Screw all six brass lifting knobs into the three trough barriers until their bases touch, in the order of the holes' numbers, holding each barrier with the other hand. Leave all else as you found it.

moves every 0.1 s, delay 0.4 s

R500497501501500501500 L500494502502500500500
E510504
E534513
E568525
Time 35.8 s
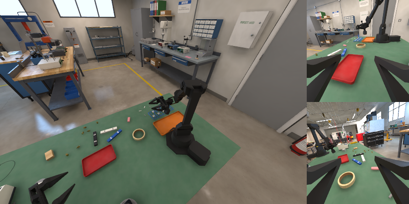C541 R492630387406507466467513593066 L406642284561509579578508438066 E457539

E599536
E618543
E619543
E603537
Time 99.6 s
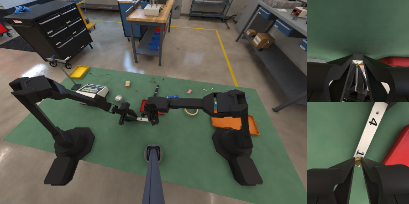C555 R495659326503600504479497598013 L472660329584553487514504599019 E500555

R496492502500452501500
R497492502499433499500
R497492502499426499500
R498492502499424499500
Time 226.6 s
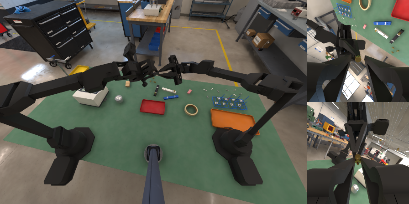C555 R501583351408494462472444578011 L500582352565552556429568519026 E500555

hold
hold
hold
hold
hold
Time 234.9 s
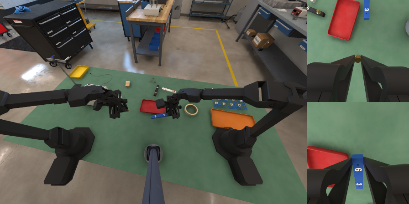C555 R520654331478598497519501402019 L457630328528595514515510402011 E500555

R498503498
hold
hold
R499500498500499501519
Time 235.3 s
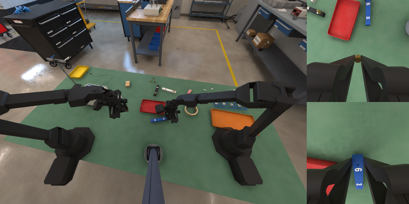C555 R520662329478598497519501402019 L457630328528595514515510402011 E500555

hold
hold
hold
hold
hold
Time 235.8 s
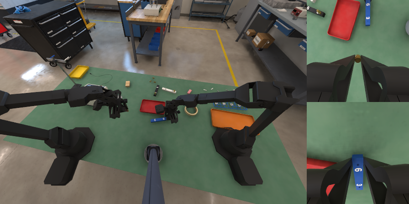C555 R520663329478597497519501402023 L457630328528595514516510402011 E500555

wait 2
R495488506502500503500
R493479506502500505500
R495475505501500509500
R496473503499500515500
R498477501497500521500
R500483501495501525500
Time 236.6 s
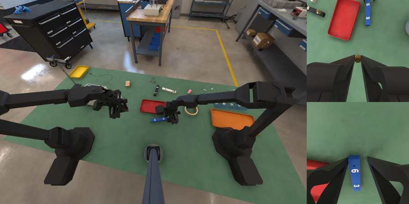C555 R520663328479598495519499402038 L457630328528595514516510402011 E500555

R500485502495502528500
R500487504495504528503
R500491503494505526500
R500494502493505525500
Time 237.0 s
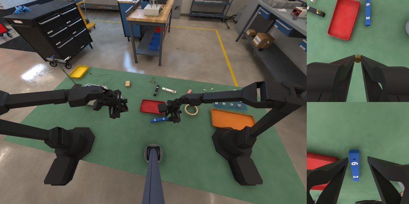C555 R520659327466594492522500402038 L457630328528595514516510402011 E500555

R500494503493505525500
R499493504493506525500
R499493506494506522500
R499493507496506518500
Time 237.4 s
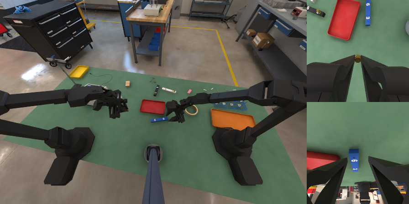C555 R521658327442581486524500403041 L457630328528595514516510402011 E500555

R499494507
hold
hold
hold
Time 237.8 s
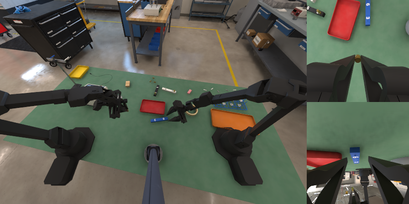C555 R521657327424563484521500402041 L457630328528595514516510402011 E500555

R499499501
R499502501500500502495
R499507500
R500510500
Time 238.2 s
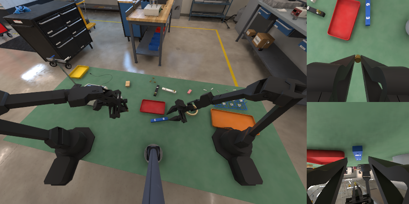C555 R521657328420558485518500402041 L457630328528595514516510402011 E500555

R500510500
R499507501
R499503501
R499500501501500501497
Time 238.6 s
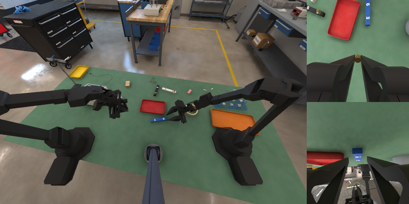C555 R520658328419557485519500402036 L457630328528595514516510402011 E500555

hold
hold
hold
hold
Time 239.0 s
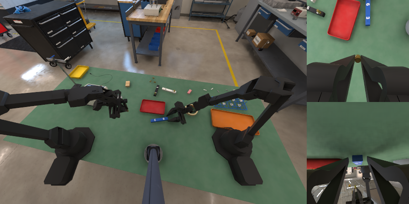C555 R521661328419557485518500402036 L457630328528595514516510402011 E500555

R499497500500500501467
hold
hold
hold
hold
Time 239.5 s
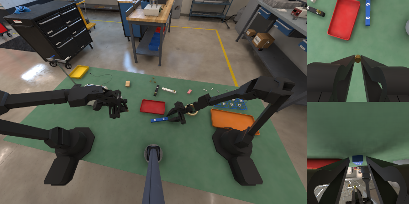C555 R521661328419557485518500402029 L457630328528595514516510402011 E500555

hold
R499498500 L511493501500500499500
L523494502499502502500
R499499500 L541498503497503506500
R499500501 L554503503496505510500
L563511501495505513500
R499501501 L567519498494506515500
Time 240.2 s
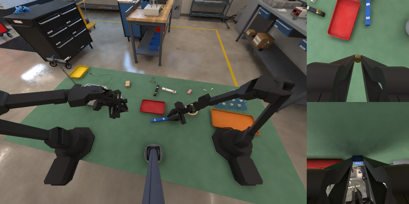C555 R521661328419557485518500402019 L457630328528595514516510402011 E500555

L566526495494506515500
L560529493495506514500
L548525492496504511500
L535518493498503508500
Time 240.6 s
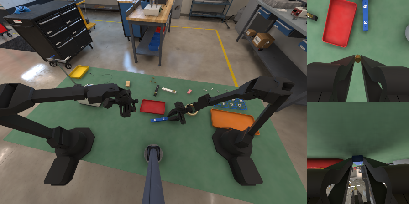C555 R520661328419557485518500402019 L470633329518598508511506401011 E500555

L522507495
L513499498
hold
hold
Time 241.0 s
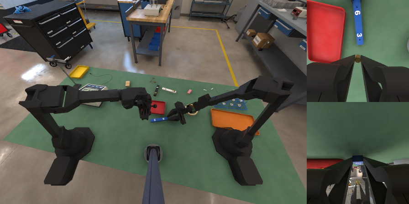C555 R528659326419556485519500402019 L496642325500600500505500400011 E500555

L507494503501499497500
L508496506500498496500
L510500507500497496500
L511503508500495495500
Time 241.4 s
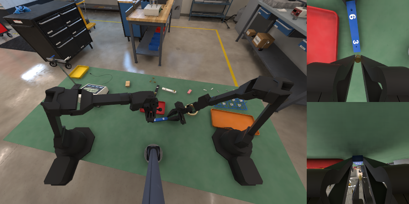C555 R520661328419556485518500402019 L492648326495600499503499400011 E500555

L511506508500495495500
L512507507500495495500
L511505506500496496500
L509502506500497496500
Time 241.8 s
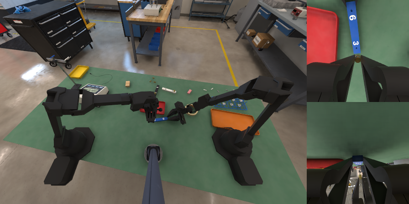C555 R520661328419556485518500402019 L493649326495600499504499400011 E500555

hold
hold
L506492504
hold
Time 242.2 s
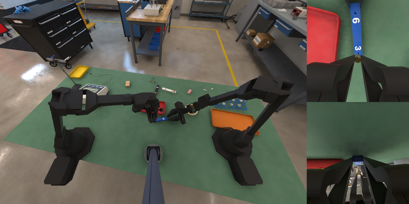C555 R520661328419556485518500402019 L495654327497600498508498400011 E500555

L505492503500499498500
L503493501500499499500
L501495499499499500500
L501496499499499500500
